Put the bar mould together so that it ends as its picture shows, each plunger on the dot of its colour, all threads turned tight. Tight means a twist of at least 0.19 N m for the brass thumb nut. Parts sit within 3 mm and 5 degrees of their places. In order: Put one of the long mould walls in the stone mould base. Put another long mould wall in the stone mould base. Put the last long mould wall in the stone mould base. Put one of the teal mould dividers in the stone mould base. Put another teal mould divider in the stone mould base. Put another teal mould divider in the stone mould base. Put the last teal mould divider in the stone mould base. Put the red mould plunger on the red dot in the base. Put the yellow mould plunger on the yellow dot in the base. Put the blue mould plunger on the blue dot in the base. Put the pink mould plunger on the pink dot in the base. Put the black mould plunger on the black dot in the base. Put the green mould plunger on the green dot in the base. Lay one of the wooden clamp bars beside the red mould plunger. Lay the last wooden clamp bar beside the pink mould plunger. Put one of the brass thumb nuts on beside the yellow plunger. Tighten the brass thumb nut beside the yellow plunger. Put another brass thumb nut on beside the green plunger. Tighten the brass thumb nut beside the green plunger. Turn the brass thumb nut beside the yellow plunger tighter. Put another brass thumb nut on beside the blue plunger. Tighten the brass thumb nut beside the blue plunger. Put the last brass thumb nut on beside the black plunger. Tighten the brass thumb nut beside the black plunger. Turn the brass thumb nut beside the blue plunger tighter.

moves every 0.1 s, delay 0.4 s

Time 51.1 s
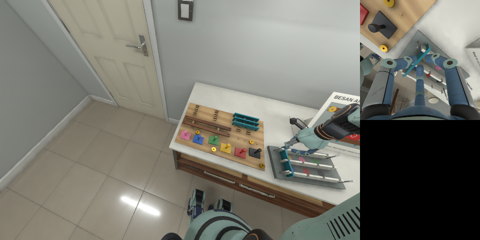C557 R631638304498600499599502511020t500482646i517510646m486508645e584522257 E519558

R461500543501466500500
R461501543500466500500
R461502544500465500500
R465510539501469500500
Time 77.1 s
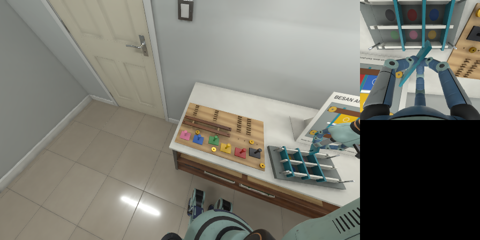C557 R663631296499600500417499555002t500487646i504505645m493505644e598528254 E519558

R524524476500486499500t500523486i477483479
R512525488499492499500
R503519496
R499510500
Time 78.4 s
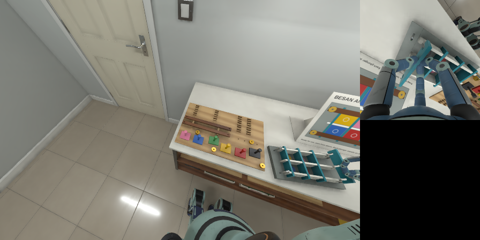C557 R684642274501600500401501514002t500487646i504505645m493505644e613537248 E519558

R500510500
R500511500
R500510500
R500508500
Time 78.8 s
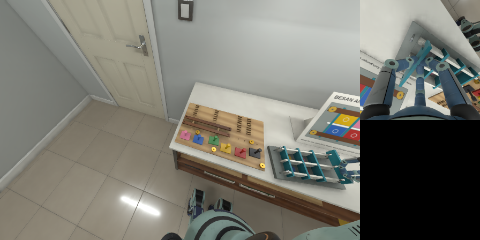C557 R684644274503600502401502512002t500487646i504505645m493504644e613536248 E519558

R500506500
R500507500
R500508500
R500509500
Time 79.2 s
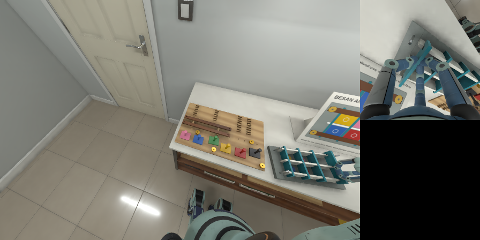C557 R684649274503600502401502511002t500487646i504505645m493504644e614538248 E519558

R500508500
R499505500
hold
hold
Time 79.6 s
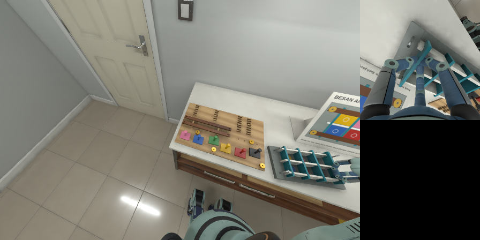C557 R684652274503600502401503511002t500487646i504505645m493504644e615540249 E519558

hold
Rt500518490i483487486m517490487
R500500500t500506497i494495496m506496496
Rt500499500i501500500m499500500
Rt500497500i503501500m498501500
Rt500496500i504502500m497502500
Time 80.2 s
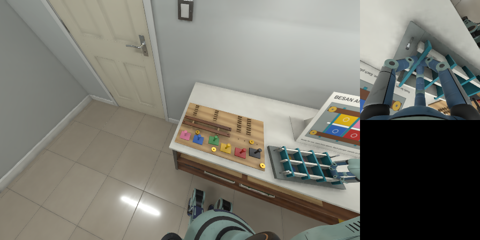C557 R684653274503600502401503511002t500486646i504504645m493504644e615540249 E519558

hold
Rm498501500
Rt500502500
Ri503502501
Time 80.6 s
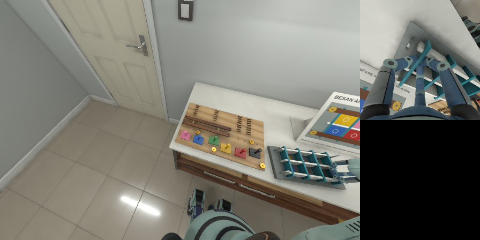C557 R684653274503600502401503511008t500483646i506505646m491505644e616540249 E519558

hold
Ri503502501
R500500500i503502501
R500498500i504502501
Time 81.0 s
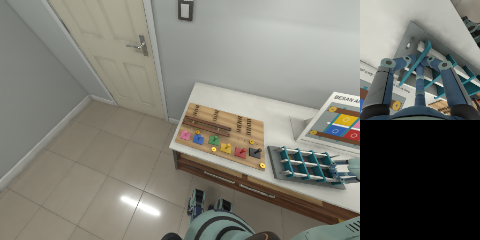C557 R684653274503600502401503511011t500482646i507506645m489507644e616540249 E519558

R500493500
R500489499
R500491500i505502500m499501501
R500497500t500499500i504501500m497502501
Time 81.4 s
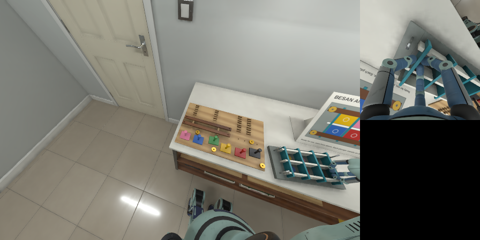C557 R684653274503600502401502511012t500483646i508508645m489507644e615540249 E519558

Ri504500500m496502501
Rm497502501
R499498500t500494500i506503500m493504501
R498486501500501500500t500490500i509505500m491505501
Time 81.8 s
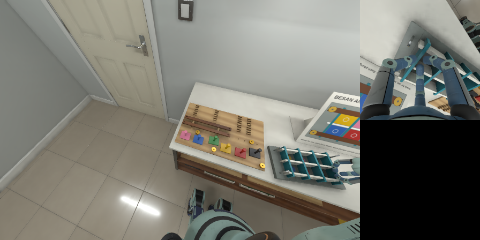C557 R684650274503600503401503511016t500483646i513510646m488507645e614539248 E519558

R493474502500505500500m492504501
R476469507500516501500
R457473513501527501500
R445484516501535501500
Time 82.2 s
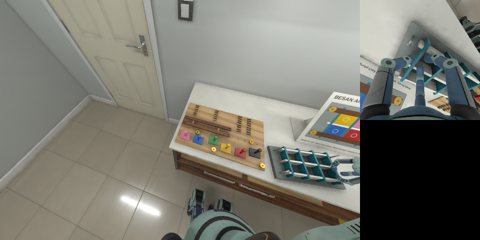C557 R683648274503600503401503512029t500477646i519511646m481511646e613537248 E519558

R439494517501539502500
R437499518501540503500
R437500519501540503500
R436501519501541502500
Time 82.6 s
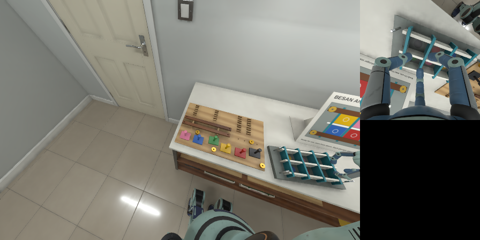C557 R668637278503600502411502546039t500472646i524514646m477513647e600526248 E519558

R438501518500540502500
R437500518501540502500
R437500519501540502500
R437500518501540503500
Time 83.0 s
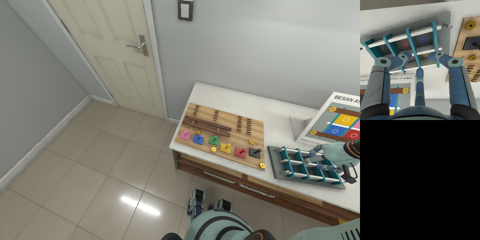C557 R641637285503600502452500588039t500472646i524514646m476513647e584517248 E519558

R438500518501540503500
R437501519501540502500
R438502519500539502500
R448507515500533502500
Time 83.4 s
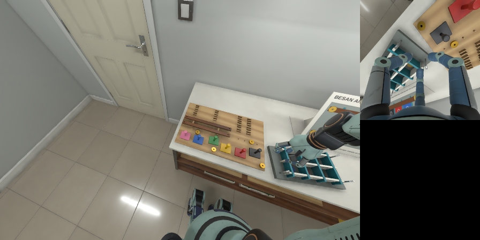C557 R614637292502600501511499599039t500472646i524514646m476514647e572513246 E519558

R462513511501524502500
R479517507501514502500
R493516502
R499510500
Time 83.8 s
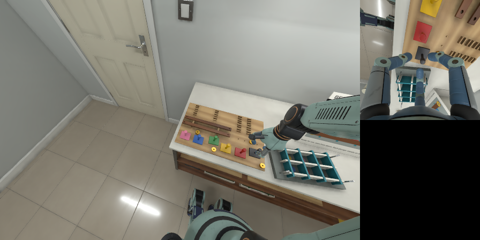C557 R589638299502600500562499579039t500472646i524514646m476514647e564511246 E519558

hold
hold
hold
hold
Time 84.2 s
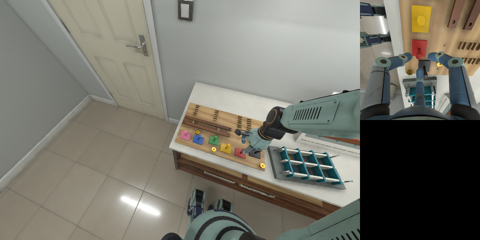C557 R583644301500600500571500570039t500472646i524514646m476514647e564513250 E519558

R501509499t500505500i497498500m504497500
R502516498
R502517499t500505500i497498500m505497500
R501514500t500505500i497498500m505498500
R500509500t500504500i497498500m505498500
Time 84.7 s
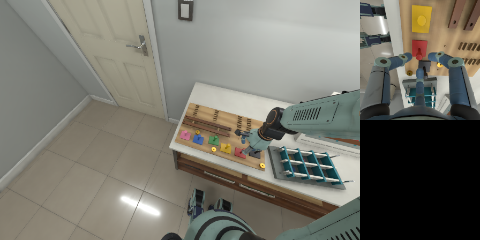C557 R583644301500600500571500571039t500473646i524514646m477513647e565513252 E519558

R500506499t500505500i497498500m505497500
Rt500505500i497498500m505497499
Rt500504500i497498500m505497499
Rt500505500i497498500m505497500
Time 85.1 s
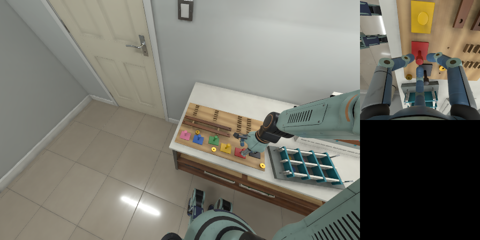C557 R584651300500600500571500571027t500480646i520512646m482510647e567516256 E519558

Rt500499500i496498500m499500500
Rt500499500
R500498500t500506497i495497497m507496496
R500485500t500514494i486492492m517491491
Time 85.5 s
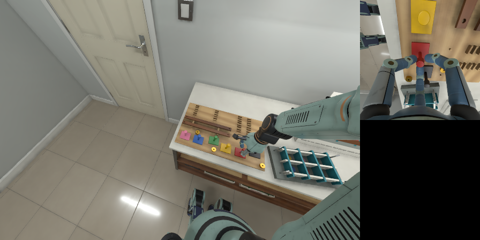C557 R584652300500600500571500571017t500485647i517509646m487507647e567516256 E519558

R500469500t500516493i484491490m520489489
R504453499t500516492i481489488m520488487
R512446497500499500500t500516491i479489487m521487486
R531455491499498500500t500518489i477487484m523485483
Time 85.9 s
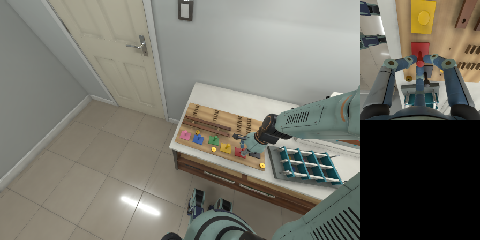C557 R584651300500600500571500571014t500486646i514508646m488507646e566515254 E519558

R550473484499497500500t500521488i474486482m526484480
R561489481499496500500t500521487i473485481m527483479
R564497480499496500500
R565500480499496499500
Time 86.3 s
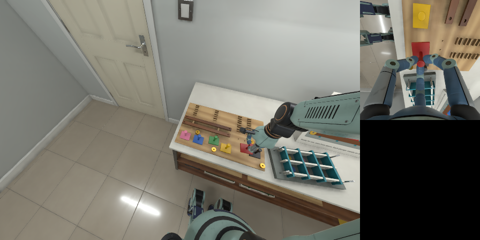C557 R588631299500600501570499572011t500487646i514508646m490507646e562509240 E519558

R566501479499496499500
R565501480499496499500
R566501479499496499500
R566503479500496499500
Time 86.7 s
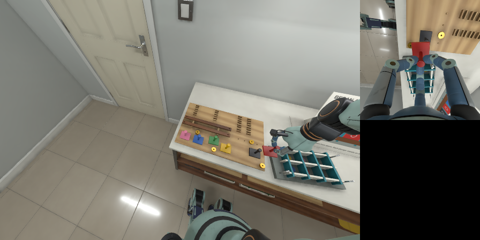C557 R613626292499600501566500575011t500488646i514508645m490507646e569510242 E519558

R562506480500496499500
R550516484499496499500
R535526489
R518527494500499499500
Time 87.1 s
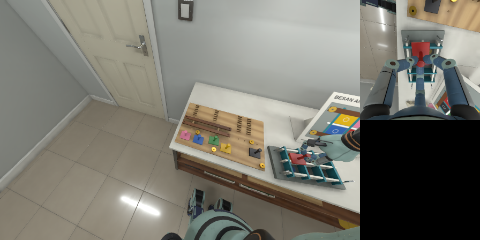C557 R641626283499600500561501579011t500488646i514508645m490507646e583516245 E519558

R506520498
R500511499
Rt501516491i479490487m521487485
Rt501515492i481491489m520488487
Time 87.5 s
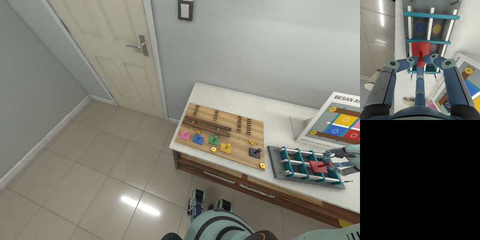C557 R659634278499600500558501582011t500488646i514508645m490507646e596523247 E519558

Rt501515492
Rt501515492
hold
hold
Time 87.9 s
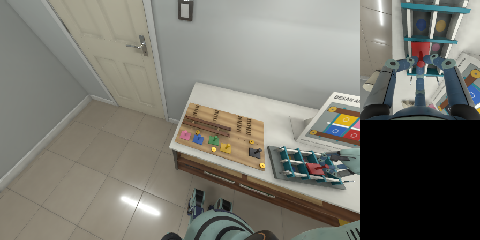C557 R660638278499600500558500582011t500488646i514508645m490507646e597524248 E519558

R500500500500501500500
R500501499500503499500
R500501499500504499500
R500501499501504499500
R500501499501504499500
R500501499501504499500
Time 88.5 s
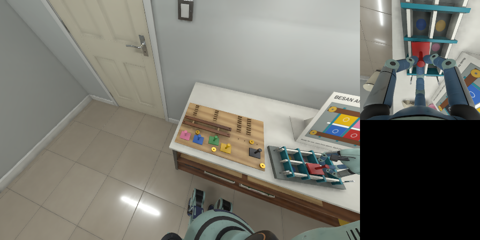C557 R660638277500600500559500581011t500488646i514508646m490507646e597524248 E519558

R500501499500502499500
R500503499
R500506500
R500507500
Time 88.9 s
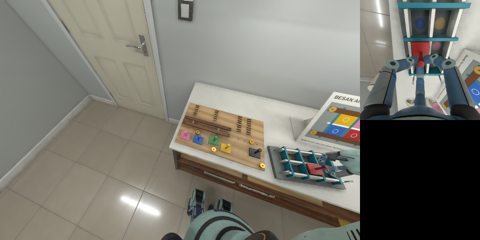C557 R660638277501600501564498577011t500488646i514508646m490507646e596523248 E519558

R500505500
hold
hold
hold
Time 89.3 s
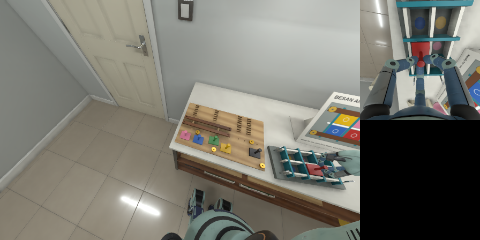C557 R660640277502600501564498577011t500488646i514508646m490507646e597524248 E519558

R500507500t501515492i481491489m521487486
R500514500t501515492
R500517500t501515492
R500516500t501515492
R500511500t501515492
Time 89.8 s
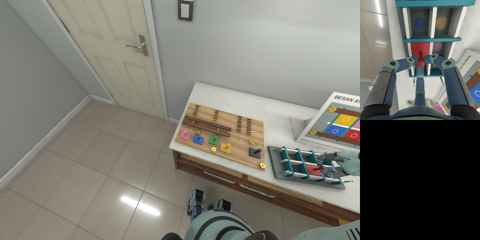C557 R660641277502600501564498577011t500488646i514508646m490507646e598525248 E519558

R500507500t501515492
Rt501515492
Rt501515492m521488485
Rt501515492
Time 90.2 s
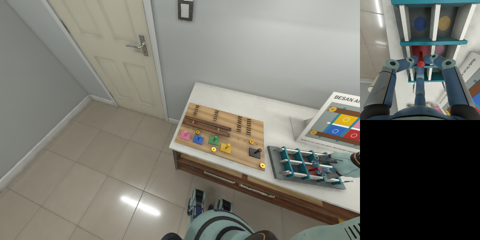C557 R660648277502600501564498577011t500488646i514508646m490507646e600527250 E519558

Rt502515492
Rt501511494i485493492m516490489
Rt500504498i495498498m506496497
Rt500499500i501500500m499500500
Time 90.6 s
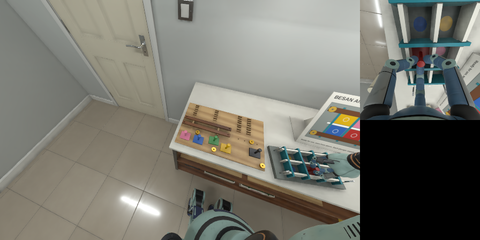C557 R660649277502600501564498577011t500488646i514508646m490507646e601528250 E519558

Rt500497500i503501500m498502500
Rt500495500i504502500m496502500
Rt500486500i511507500m487507500
Rt500488500i509505500m489506500
Rt500493500i504502500
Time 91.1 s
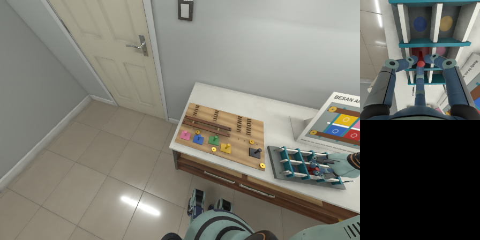C557 R660649277502600501564498577016t500485646i516509646m488508647e601528250 E519558

Rm497501500
hold
hold
R500499500
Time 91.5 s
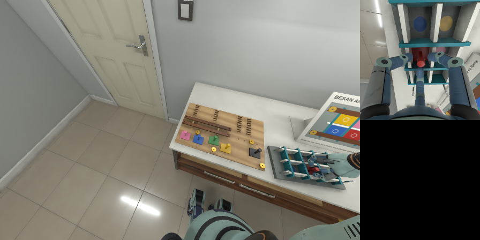C557 R660649277502600501564498577039t500473646i525514646m477514646e601528250 E519558

R500495500
R497485501
R491476503
R475474509500499500500
R458478514
R446487518500498501500
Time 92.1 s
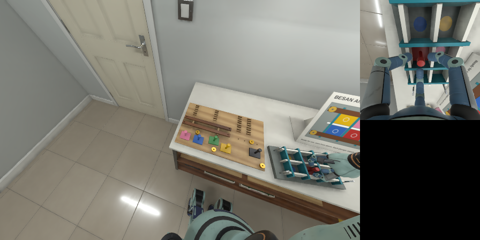C557 R660647277502600501564498577039t500473646i524513646m476514646e599526249 E519558

R442496519500498501500
R442500519500498501500
R441500519500498501500
R441500519500498501500
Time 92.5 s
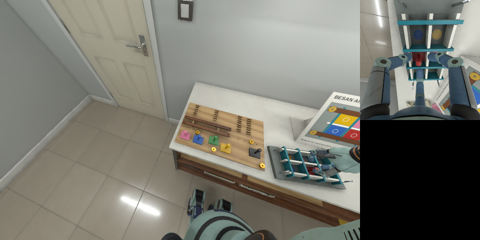C557 R647637281502600501563498577039t500473646i524513646m476514646e586518248 E519558

R441501520500498502500
R441501520500498502500
R442500520
R442500519500498502500
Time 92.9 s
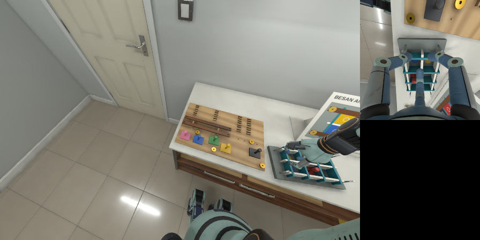C557 R621637289502600501561498579039t500473646i524513646m476514646e573513246 E519558

R440501520500498502500
R441501520500498502500
R442502519
R453508515500499501500
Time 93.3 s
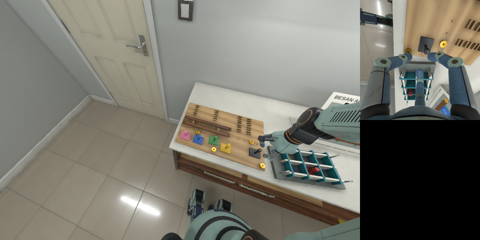C557 R596637297502600500559499581039t500473646i524513646m476514646e565511245 E519558

R466514511500498501500
R482516507
R495515503
R500509500
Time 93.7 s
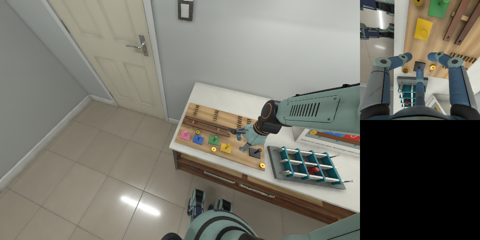C557 R571638304501600500557499582039t500473646i524513646m476514646e560511248 E519558

hold
hold
hold
hold
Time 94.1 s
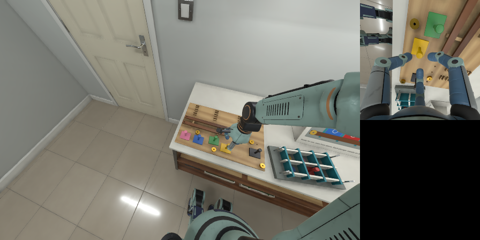C557 R565644306501600499556500583039t500473646i524513646m476514646e559513253 E519558

R500508500t500504500i497498500m504498500
R501515499
R501517500t500504500i497498500m504498500
R501513500t500504500i497498500m504498500
R500510499t500504500i497499500m504498500
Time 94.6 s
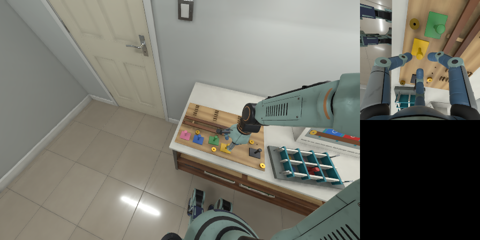C557 R565644306500600500556500583039t500473646i524513646m476514647e559514254 E519558

R500506500t500504500i497499500m504497500
Rt500504500i497498500m504497500
Rt500504500i497498500m504497500
Rt500504500i497498500m505498500
